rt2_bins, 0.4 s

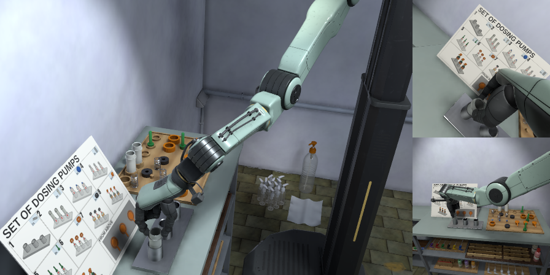R 516 619 104, 0 1 -100, 99 11 0, 15, tips 20 32 149, 20 77 150, 8 55 76, -14 52 68. Camera 267 1446 883, 13 -86 -50, -98 -17 4

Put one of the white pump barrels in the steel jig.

0 129 128 129 128 128 128 215 127 123 129 127 134 129 128 128 128 128 128 128
